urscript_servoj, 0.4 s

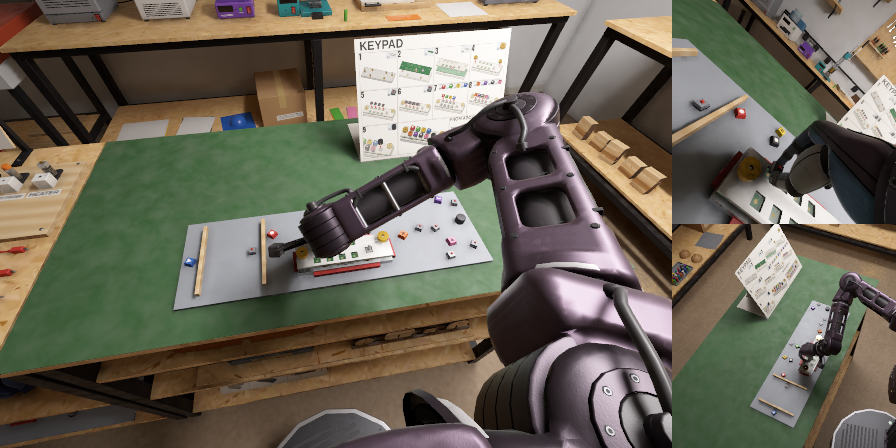R joints 90 43 -119 126 32 -80 113, 459 -134 54, 5 -1 -100, 97 -25 5, 2, tips 13 29 104, 13 51 105, 6 37 54, -9 35 49, -18 34 44. Torso joints 720. Base. Head -24 52. Camera 120 -32 554, 57 -25 -78, -40 -92 0
servoj([1.5696, 0.7500, -2.0709, 2.2048, 0.5636, -1.3914, 1.9769])
rq_move(247)
set_thumb([0.013, 0.029, 0.104])
set_index([0.013, 0.051, 0.105])
set_middle([0.006, 0.037, 0.054])
set_ring([-0.009, 0.035, 0.049])
set_little([-0.018, 0.034, 0.044])
set_torso([0.720])
set_base([0.000, 0.000, 0.0000])
set_head([-0.4124, 0.9004])

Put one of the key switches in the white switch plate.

servoj([1.5784, 0.7417, -2.0958, 2.2054, 0.5563, -1.3770, 1.9902])
rq_move(253)
set_thumb([0.014, 0.037, 0.102])
set_index([0.014, 0.044, 0.103])
set_middle([0.005, 0.037, 0.055])
set_base([0.000, 0.000, 0.0002])
set_head([-0.4099, 0.9005])
